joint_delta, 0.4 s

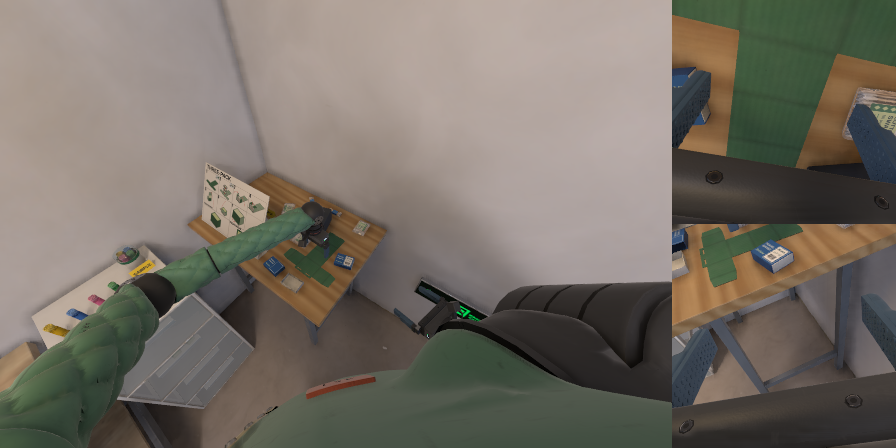R joints -63 27 12 136 54 -5 146, 313 -369 991, 91 23 -36, 26 -97 4, 110. L joints 54 11 -83 86 55 -87 14, 677 -165 921, 0 0 -100, 87 50 0, 104. Torso joints 942. Base. Camera 129 -34 1699, 62 -25 -75, -38 -93 0

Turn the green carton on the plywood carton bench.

R500500500501500500500500 L477490484454480541483500 B500500500
